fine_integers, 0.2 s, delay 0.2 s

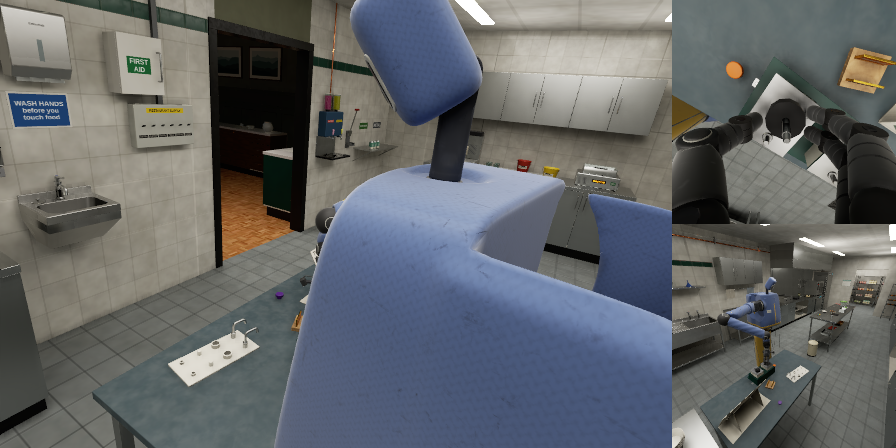R 588 -418 171, 0 0 -100, 65 -76 0, 56, tips 0 -40 176, 15 39 178, -15 39 178. Base. Camera -133 421 921, 60 -72 -34, -75 -66 8
58805,-41823,17116,-29432,-10918,21,5622,0,-3987,17615,1517,3858,17782,-1517,3914,17821,0,0,0

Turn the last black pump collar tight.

58801,-41819,17119,-29458,-10848,25,3761,0,-2873,17480,1517,2921,17644,-1517,2761,17647,-3,1,1
